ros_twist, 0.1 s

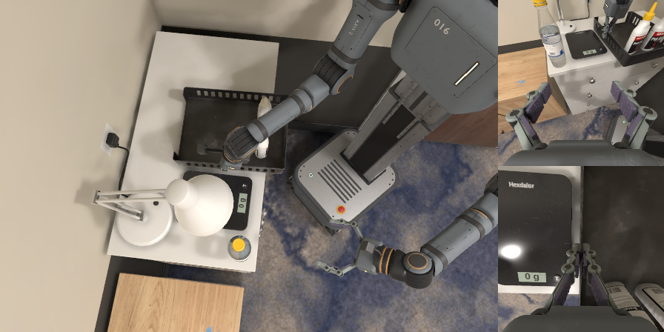R 570 -220 1000, 18 -20 -96, -69 -72 2, 3. L 504 142 1092, 44 -77 -47, -87 -50 0, 102. Camera 721 95 2077, -19 -23 -95, -78 62 0

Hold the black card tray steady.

right_twist: {linear: {x: -0.001, y: 0.010, z: 0.000}, angular: {x: 0.00, y: 0.00, z: 0.00}}
right_gripper: {position: 0.000}
left_twist: {linear: {x: 0.000, y: 0.000, z: 0.000}, angular: {x: 0.00, y: 0.00, z: 0.00}}
left_gripper: {position: 0.102}
